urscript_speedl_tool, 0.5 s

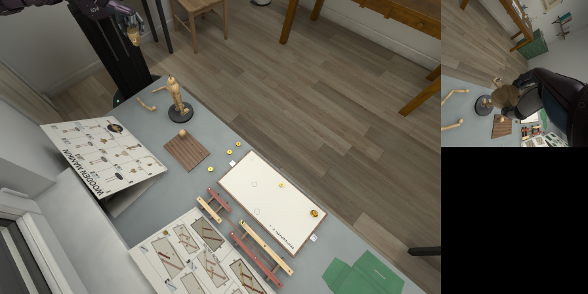R -333 518 751, 7 96 -26, 96 0 28, 37, tips 14 12 104, 20 62 106, 6 62 106, -8 36 47, -18 35 43. Base. Camera 1606, -2 89 46, 100 2 0

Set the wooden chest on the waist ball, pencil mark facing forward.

speedl(in_tool([-0.004, -0.004, 0.002, 0.00, 0.00, 0.00]), a=5)
rq_move(183)
set_thumb([0.000, 0.000, 0.000])
set_index([0.000, 0.000, 0.000])
set_middle([0.000, 0.000, 0.000])
set_ring([0.000, 0.000, 0.000])
set_little([0.000, 0.000, 0.000])
set_base([0.131, -0.163, 0.346])
